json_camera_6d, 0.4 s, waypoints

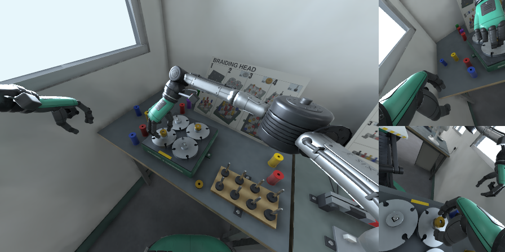R -106 23 511, -1 71 70, -81 40 -42, 35, tips 14 22 124, 23 72 126, 6 72 125, -10 40 66, -21 39 60. L -381 -3 447, 0 71 70, -27 68 -68, 38, tips 15 -20 124, 24 -73 125, 6 -73 126, -10 -40 66, -21 -39 60. Base. Head 1 36. Camera 469, 0 -71 -71
{"right": {"position": [-0.106, 0.023, 0.511], "rotation": [0.582, 0.575, -0.574, -0.813, 0.405, -0.419], "gripper": 0.035, "thumb": [0.014, 0.022, 0.124], "index": [0.023, 0.072, 0.126], "middle": [0.006, 0.072, 0.125], "ring": [-0.010, 0.040, 0.066], "little": [-0.021, 0.039, 0.060]}, "left": {"position": [-0.381, -0.003, 0.447], "rotation": [0.962, 0.190, -0.195, -0.272, 0.678, -0.683], "gripper": 0.038, "thumb": [0.015, -0.020, 0.124], "index": [0.024, -0.073, 0.125], "middle": [0.006, -0.073, 0.126], "ring": [-0.010, -0.040, 0.066], "little": [-0.021, -0.039, 0.060]}, "base": [0.000, 0.000, 0.000], "head": [0.017, 0.628]}

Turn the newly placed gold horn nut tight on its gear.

{"right": {"position": [-0.107, 0.023, 0.510], "rotation": [0.641, 0.539, -0.546, -0.767, 0.449, -0.458], "gripper": 0.034, "thumb": [0.015, 0.022, 0.124], "index": [0.023, 0.072, 0.126], "middle": [0.006, 0.072, 0.125], "ring": [-0.010, 0.040, 0.066], "little": [-0.021, 0.039, 0.059]}, "left": {"position": [-0.380, -0.003, 0.447], "rotation": [0.962, 0.190, -0.195, -0.272, 0.678, -0.682], "gripper": 0.038, "thumb": [0.015, -0.020, 0.124], "index": [0.023, -0.073, 0.125], "middle": [0.006, -0.073, 0.126], "ring": [-0.010, -0.040, 0.066], "little": [-0.021, -0.039, 0.060]}, "base": [0.000, 0.000, 0.000], "head": [0.020, 0.629]}
